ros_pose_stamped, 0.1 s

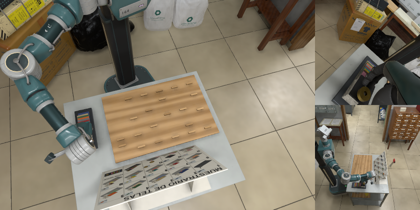R 440 -422 82, -1 -1 -100, -99 14 0, 36, tips 15 21 125, 23 71 126, 6 72 125, -10 41 60, -22 40 54. Base. Camera 799 -317 946, -35 25 -90, 53 85 3
pose: {position: {x: 0.4400, y: -0.4215, z: 0.0819}, orientation: {x: 0.655, y: -0.755, z: 0.002, w: 0.006}}
gripper: {position: 0.0357}
thumb: {thumb_x: 0.0148, thumb_y: 0.0211, thumb_z: 0.1248}
index: {index_x: 0.0233, index_y: 0.0712, index_z: 0.1257}
middle: {middle_x: 0.0060, middle_y: 0.0725, middle_z: 0.1252}
ring: {ring_x: -0.0104, ring_y: 0.0411, ring_z: 0.0600}
little: {little_x: -0.0217, little_y: 0.0402, little_z: 0.0545}
base: {forward: 0.0000, left: 0.0000, turn_left: 0.000}

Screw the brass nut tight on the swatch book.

pose: {position: {x: 0.4399, y: -0.4208, z: 0.0821}, orientation: {x: 0.819, y: -0.574, z: 0.002, w: 0.010}}
gripper: {position: 0.0346}
thumb: {thumb_x: 0.0151, thumb_y: 0.0218, thumb_z: 0.1248}
index: {index_x: 0.0233, index_y: 0.0709, index_z: 0.1257}
middle: {middle_x: 0.0065, middle_y: 0.0714, middle_z: 0.1254}
ring: {ring_x: -0.0104, ring_y: 0.0405, ring_z: 0.0650}
little: {little_x: -0.0207, little_y: 0.0382, little_z: 0.0575}
